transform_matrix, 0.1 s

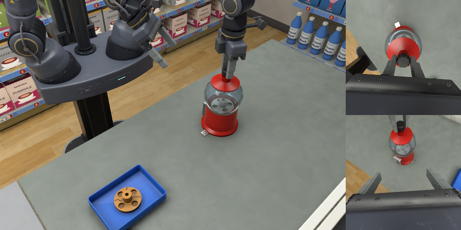R 396 142 1074, 45 46 -77, 71 -70 0, 110. L 528 277 1034, 0 0 -100, 94 -33 0, 32. Base. Camera 1087 -282 1590, -61 39 -70, 54 84 0
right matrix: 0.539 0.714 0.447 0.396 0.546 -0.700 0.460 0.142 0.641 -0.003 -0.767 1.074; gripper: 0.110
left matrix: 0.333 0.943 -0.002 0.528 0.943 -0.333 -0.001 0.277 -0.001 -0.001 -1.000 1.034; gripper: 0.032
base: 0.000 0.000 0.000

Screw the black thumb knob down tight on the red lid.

right matrix: 0.539 0.713 0.447 0.396 0.546 -0.701 0.459 0.142 0.641 -0.003 -0.768 1.074
left matrix: 0.435 0.900 -0.002 0.528 0.900 -0.435 -0.001 0.277 -0.001 -0.002 -1.000 1.034; gripper: 0.020
